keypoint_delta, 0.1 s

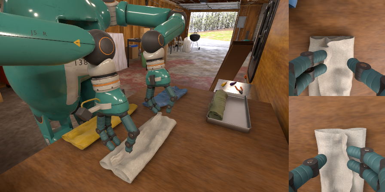R -50 272 304, 19 97 -12, -83 23 52, 30, tips 0 -24 145, 12 23 147, -12 23 147. L 74 272 496, 20 97 -14, 82 -24 -51, 30, tips 0 24 146, 12 -23 147, -12 -23 147. Base. Camera 1138, 1 41 91, 100 -3 0

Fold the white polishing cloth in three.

R501497499504500498497502502t500500500i500500500m500500500 L502497499504500498496502503t500500500i500500500m500500500 B500500500
